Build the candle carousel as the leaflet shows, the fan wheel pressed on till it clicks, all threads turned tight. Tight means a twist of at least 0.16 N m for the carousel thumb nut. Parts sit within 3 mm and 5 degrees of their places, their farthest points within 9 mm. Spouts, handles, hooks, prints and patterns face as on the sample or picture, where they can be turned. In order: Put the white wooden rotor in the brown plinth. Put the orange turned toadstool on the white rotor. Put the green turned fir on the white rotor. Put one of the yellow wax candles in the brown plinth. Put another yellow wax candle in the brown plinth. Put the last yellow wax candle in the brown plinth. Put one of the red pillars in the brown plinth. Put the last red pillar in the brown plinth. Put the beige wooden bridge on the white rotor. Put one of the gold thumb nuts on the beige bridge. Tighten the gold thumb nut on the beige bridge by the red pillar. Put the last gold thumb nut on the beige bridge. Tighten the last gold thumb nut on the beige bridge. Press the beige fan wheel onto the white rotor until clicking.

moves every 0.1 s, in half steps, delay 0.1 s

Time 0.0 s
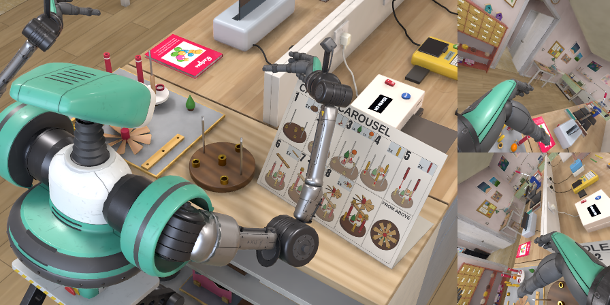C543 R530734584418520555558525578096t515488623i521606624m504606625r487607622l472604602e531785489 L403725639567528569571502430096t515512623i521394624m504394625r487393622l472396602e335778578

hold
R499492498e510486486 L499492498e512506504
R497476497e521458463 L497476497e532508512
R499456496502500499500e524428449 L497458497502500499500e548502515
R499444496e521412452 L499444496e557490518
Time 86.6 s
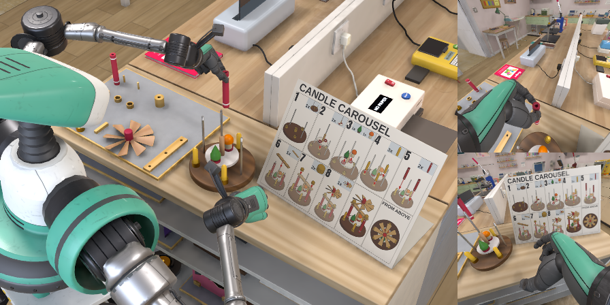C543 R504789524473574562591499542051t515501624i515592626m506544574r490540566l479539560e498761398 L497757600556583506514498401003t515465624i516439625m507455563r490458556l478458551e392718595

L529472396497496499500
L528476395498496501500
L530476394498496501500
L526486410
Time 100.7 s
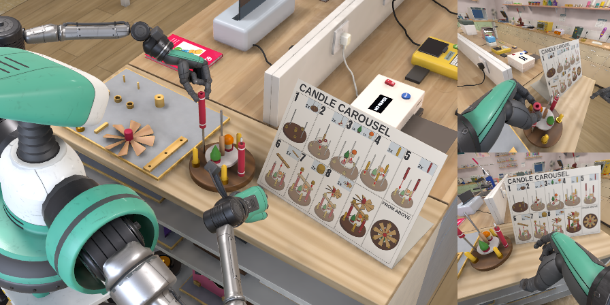C543 R504788524473574562591499542051t515501624i515592626m506544574r490540566l479539560e498761398 L481769593526576441408502462004t516467624i516441626m507455562r490457556l478459551e363726596

L500580500e508520502
L499580498e508526502
L498564501
L498548501
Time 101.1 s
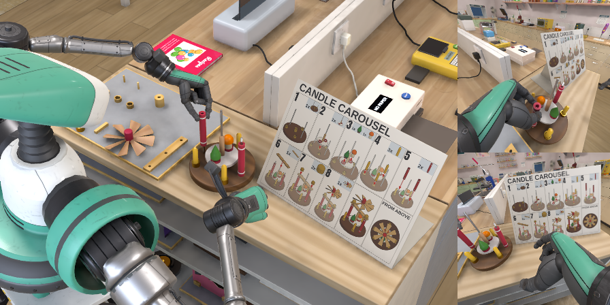C543 R504789524473574562591499542051t515501624i515592626m506544574r490540566l479539560e498761398 L481784593526576441408502462004t516467624i516441626m507455562r490457556l478459551e365731596

L500530500
L499520498
hold
hold
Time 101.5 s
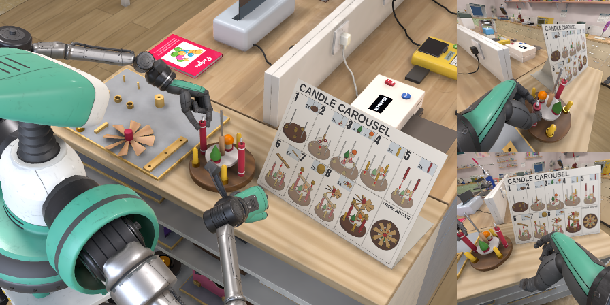C543 R504788524473574562591499542051t515501624i515592626m506544574r490540566l479539560e498761398 L481789593526576441408502462004t516467624i516441626m507455562r490457556l478459551e365733597

hold
Lt502483494
Lt501489497i501509497m500500501
Lt500506502i499488502m500501503r500501502
Lt500527503i498469502m500501507r500502504l500501501
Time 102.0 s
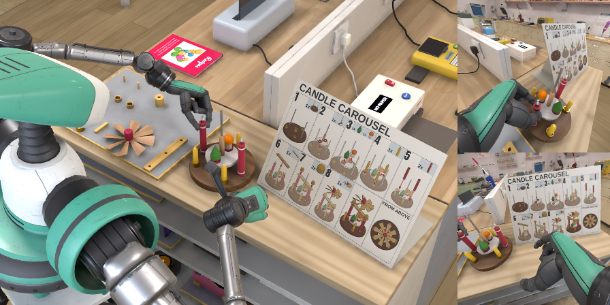C543 R504788524473574562591499542051t515501624i515592626m506544574r490540566l479539560e498761398 L481789593526576441408502462005t515467624i515439626m507455564r490457556l478459551e365733596

Lt499536501i499463500m499500506r500502507l501502505
Lt500538497i500472498m500500504r500502508l501503505
Li502481496m500500506l501501506
Lt500512497i501489497l500500504
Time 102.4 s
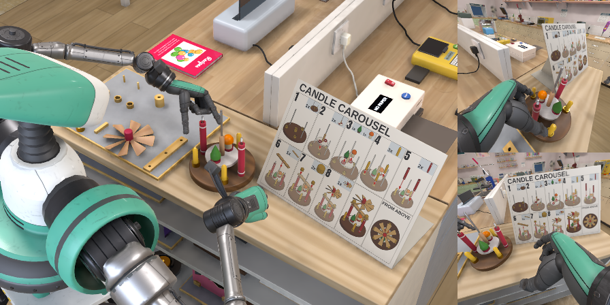C543 R504788524473574562591499542051t515501624i515592626m506544574r490540566l479539560e498761398 L481789593526576441408502462064t515508624i515401626m507456570r490460564l479462556e365733597

Lr500500502
hold
L499498503t500498501i500503501l500500501
L493492519500504500500t500492501i500509502
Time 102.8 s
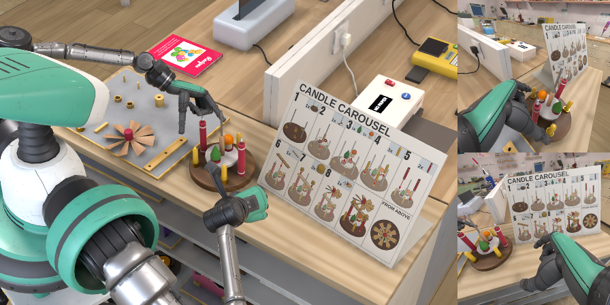C543 R504788524473574562591499542051t515501624i515592626m506544574r490540566l479539560e498761398 L481789594526576441408502462071t515511623i515395624m507456574r490460566l478461559e365733596

L485486536503506501500t500488501i500511501
L478484544508514502500t500487501i500512500
L478488540514524503500i500511493
L479496530515528505500i500512486
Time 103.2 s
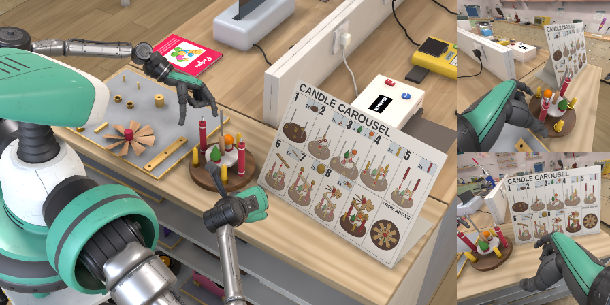C543 R504788524473574562591499542051t515501624i515592626m506544574r490540566l479539560e498761398 L477786600522579442405503468051t515498627i515408625m507456574r490460566l478461559e365733596

L479502523515526505500t500499497i501512483
L478510514515526505500t500496493i501509488
L476514508517526504500t500491486i500503495e507494500
L476520499518528503500t500489483i500502499
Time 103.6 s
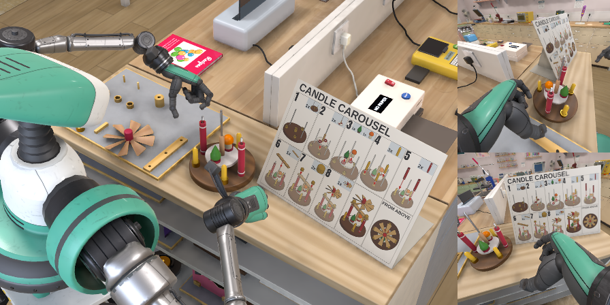C543 R504788524473574562591499542051t515501624i515592626m506544574r490540566l479539560e498761398 L472788605507586449401502489036t516491619i516424607m507456574r490460566l478461559e368733597

L478522495519530500500t500491488
L479526489519532500500t500500503i501504499m500500499r500500499
L480524487519534500500t500503503i500501500m499500500r500500499
L480526484521534499500t500500499
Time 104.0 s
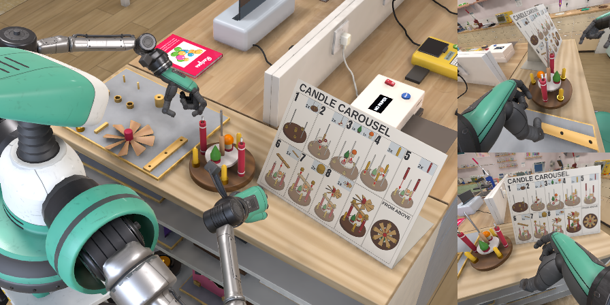C543 R504788524473574562591499542051t515501624i515592626m506544574r490540566l479539560e498761398 L467793604497592461401502511030t516486613i517426607m506456574r490460566l478461559e369733597

L480526484519534497500t500494494i500503499m500500499r500500499l501500499
L479526482520532494500t500490495i501507498m500500497r500500497l501500497
L479528482520532494500t500499497i500499500m500500501r500500501l501500500
L479530482520534494500t500501499i499496501l500500501
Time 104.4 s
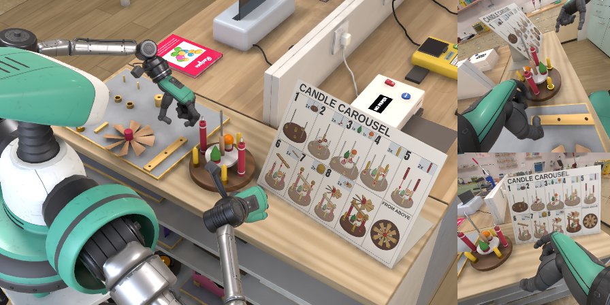C543 R504788524473574562591499542051t515501624i515592626m506544574r490540566l479539560e498761398 L463799601492597476406501534020t516479607i517430606m506456572r490460564l479461558e368735597

L479532482517534494500m500500502r500500502e494500499
L479538482518534491500
L480542487517532489500
L486538490512524493500
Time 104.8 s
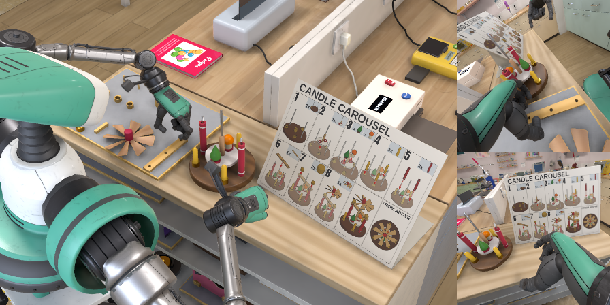C543 R504788524473574562591499542051t515501624i515592626m506544574r490540566l479539560e498761398 L459806598493599488415500553026t516481606i516425607m506456574r490460566l479461559e367735597

L492530495507514496500
L498516497503506498500
hold
hold
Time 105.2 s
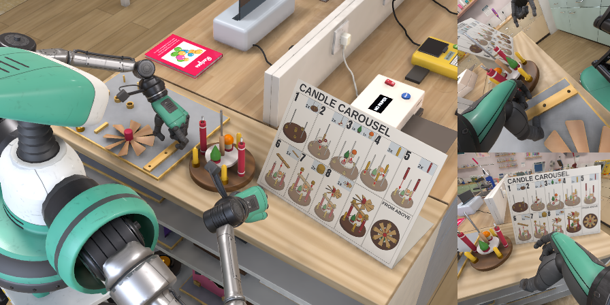C543 R504788524473574562591499542051t515501624i515592626m506544574r490540566l479539560e498761398 L458811597495600494420500560026t516482606i516425607m506456574r490460566l479461559e367737596

hold
L503514501t501495500i500505500
L507530500
L506536499i501505500
L502526499i500505500
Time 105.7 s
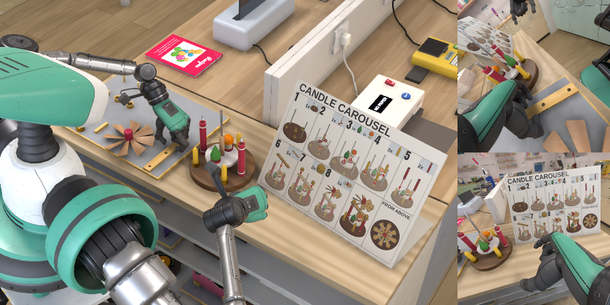C543 R504788524473574562591499542051t515501624i515592626m506544574r490540566l479539560e498761398 L459816597495600493420500560019t517477606i517430607m506456574r490460566l479461559e369739596

L500514500i500505500
Lt500499500i500505500
Lt501497500i501505500
Lt501496500i501505500
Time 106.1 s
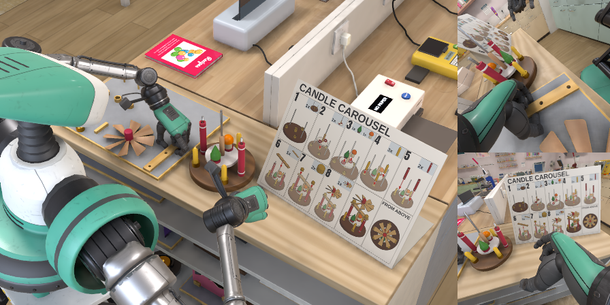C543 R504788524473574562591499542051t515501624i515592626m506544574r490540566l479539560e498761398 L459817597495600494420500560016t517476606i517434608m506456574r490460566l479461559e369740596

Lt501496500i501505500
Li500502500
Lt500497498i500503498m500500499r500500499
L499490498t500492497i501507496m500500497r500500497l501500498
L499472498t500489495i502511494
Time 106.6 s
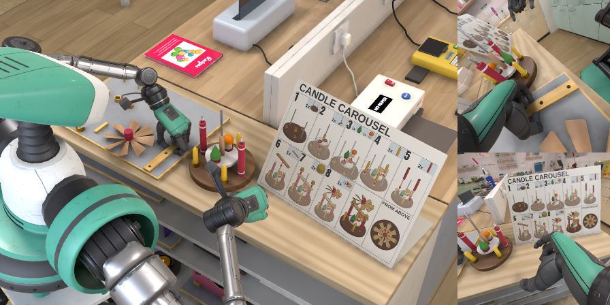C543 R504788524473574562591499542051t515501624i515592626m506544574r490540566l479539560e498761398 L459817597495600494420500560011t518472606i518437608m506456574r490460566l479461559e369740596

L500444500500498500500m500500497r500500497l501500497
L500422500501492502500t501488495i503513494m500500497r500500497l501500497e481464503
L500412500500482500500m500500497
L502418499500470500500m500500497r500500497l500500498
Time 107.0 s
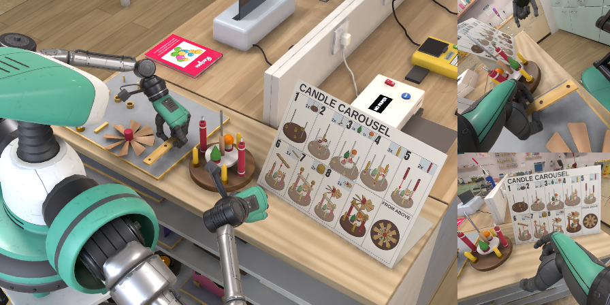C543 R504789524473574562591499542051t515501624i515592626m506544574r490540566l479539560e498762398 L459806597495600494418500557010t518471607i519437608m506456570r490460562l479461556e365734596

L503428501500462500500m500500497r500500497l500500498
L506436499498460501500
L507442496498460501500i500514493m500500497r500499497l500499498
L510444496500460500500
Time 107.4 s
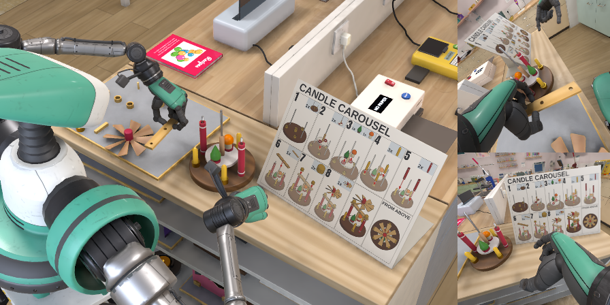C543 R504788524473574562591499542051t515501624i515592626m506544574r490540566l479539560e498762398 L459791597497600492406500535009t518471607i520437609m506456566r490460559l479461553e358730595

L510448496500460500500m500500497
L511450495499460498500m500499498r500499499l500499499
L515452493500460500500
L519454493500460500500
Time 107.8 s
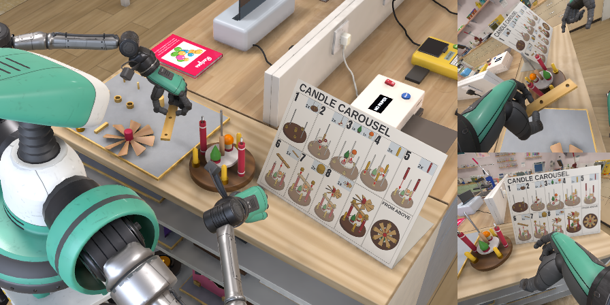C543 R504788524473574562591499542051t515501624i515592626m506544574r490540566l479539560e498762398 L462781596500600492400501508010t518471607i518437609m506456563r490459557l478459552e354727594

L522456491500460500500r499499499l500499499
L526458488500460500500e517480504
L528462487500460500500e522478505
L532466487500460500500e530478507
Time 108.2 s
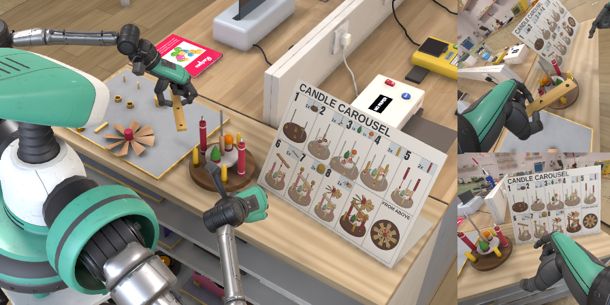C543 R504788524473574562591499542051t515501624i515592626m506544574r490540566l479539560e498761398 L466772594502600492402501480010t518471607i518437609m506455563r490458556l478458551e357724595

L535474485500460500500
L543476485500460500500
L546478483500460500500
L549478481500460500500
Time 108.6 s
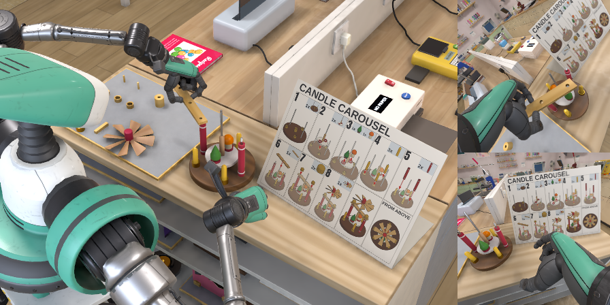C543 R504788524473574562591499542051t515501624i515592626m506544574r490540566l479539560e498761398 L474767591505600493411501454010t518471607i518437609m506455563r490458556l478458551e367720596

L553480479500460500500
L557484478502458499500
L553492479502464499500
L542502483500474500500e561486492
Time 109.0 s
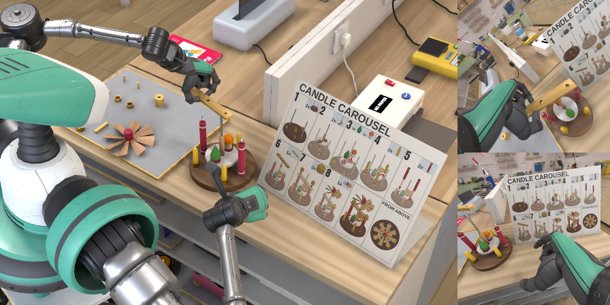C543 R504788524473574562591499542051t515501624i515592626m506544574r490540566l479539560e498761398 L485763587507600495428501431010t518471607i518437609m506455563r490458556l478458551e383716596

L525512491500484500500e539494494
L510516496500490500500e519500497
L502512499e504500500
L500506500
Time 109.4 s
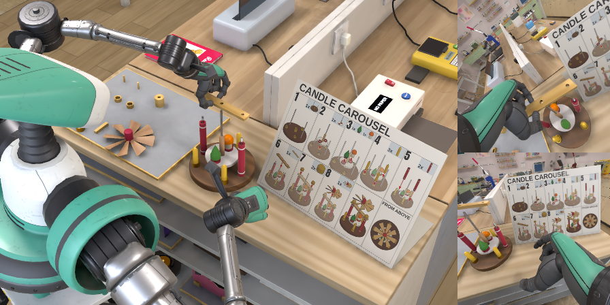C543 R504788524473574562591499542051t515501624i515592626m506544574r490540566l479539560e498761398 L489766586507600495436501424010t518471607i518437609m506455563r490458556l478458551e388716595

Lt499489494i503514492r500499500
hold
hold
L497500499498504497500
